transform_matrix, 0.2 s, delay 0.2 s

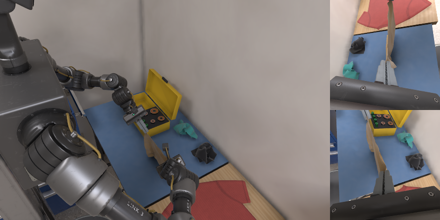R 465 -135 206, 34 62 -71, 93 -13 33, 2. L 469 94 208, 30 -56 -77, -89 13 -43, 2. Base. Camera 88 -672 1072, 41 64 -65, 85 -52 3
right matrix: -0.117 0.934 0.337 0.465 0.772 -0.128 0.623 -0.135 0.625 0.333 -0.706 0.206; gripper: 0.002
left matrix: -0.342 -0.892 0.296 0.469 -0.817 0.127 -0.563 0.094 0.465 -0.434 -0.772 0.208; gripper: 0.002
base: 0.000 0.000 0.000

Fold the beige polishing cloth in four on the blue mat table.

right matrix: -0.109 0.943 0.316 0.426 0.791 -0.110 0.602 -0.134 0.602 0.315 -0.734 0.172; gripper: 0.006
left matrix: -0.308 -0.907 0.288 0.430 -0.836 0.114 -0.537 0.094 0.454 -0.406 -0.793 0.173; gripper: 0.000
